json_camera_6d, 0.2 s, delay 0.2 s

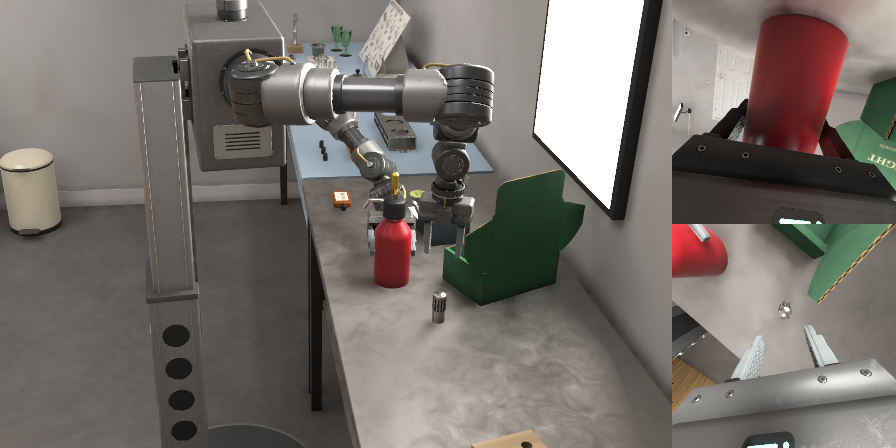R 231 54 1839, -2 90 43, 96 13 -23, 56. L 136 62 2034, 1 66 -76, 100 0 2, 85. Base. Camera 1026, 1 -90 -43
{"right": {"position": [0.231, 0.054, 1.839], "rotation": [0.266, -0.414, 0.871, 0.964, 0.134, -0.230], "gripper": 0.056}, "left": {"position": [0.136, 0.062, 2.034], "rotation": [-0.013, 0.755, 0.655, 1.000, 0.003, 0.017], "gripper": 0.085}, "base": [0.000, 0.000, 0.000]}

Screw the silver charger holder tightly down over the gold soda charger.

{"right": {"position": [0.230, 0.125, 1.872], "rotation": [0.206, -0.418, 0.885, 0.978, 0.101, -0.180], "gripper": 0.056}, "left": {"position": [0.137, 0.063, 2.034], "rotation": [-0.013, 0.755, 0.655, 1.000, 0.003, 0.017], "gripper": 0.071}, "base": [0.000, 0.000, 0.000]}
